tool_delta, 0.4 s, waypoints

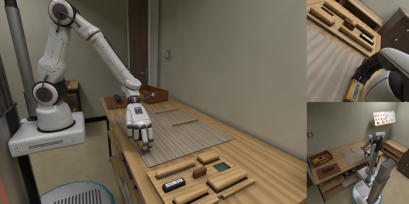R -44 409 658, 0 100 0, 35 0 -94, 52, tips 21 30 177, 34 102 178, 9 103 177, -14 57 86, -30 57 78. Base. Camera 440, 0 29 96, 100 -1 0

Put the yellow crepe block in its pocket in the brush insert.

R501500491500501500485t501518497i499489498m500492498r500501495l500501496 B500501500
